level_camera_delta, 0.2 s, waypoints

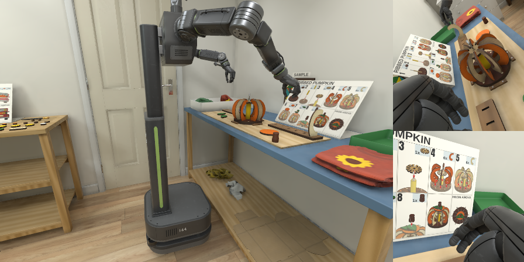R 471 90 940, 14 94 32, 93 -1 -37, 20, tips 12 23 105, 20 56 105, 5 55 105, -8 34 55, -18 33 50. L 251 28 1459, 0 100 0, -58 0 81, 14, tips 13 -26 105, 20 -53 105, 5 -53 105, -8 -34 56, -18 -33 50. Base. Camera 1088, 0 28 96, 100 1 0

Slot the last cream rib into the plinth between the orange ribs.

R541502407500568502501t500500500i500501500r500500499l500500499 L500500500500500499501t500500500i501499500m500500500r500500499l500500500 B501500500
